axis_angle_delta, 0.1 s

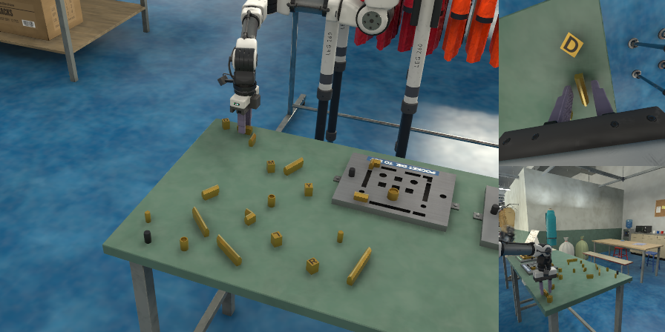R 607 -315 25, 0 0 -100, -99 11 0, 32. Base. Camera 2035 154 927, -78 -25 -57, -31 95 1

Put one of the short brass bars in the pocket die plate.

position: 0.0 0.0 -0.2; rotation: -0.63 -0.66 -0.40 0.1; gripper: 0.1
base: 0.0 0.0 0.0
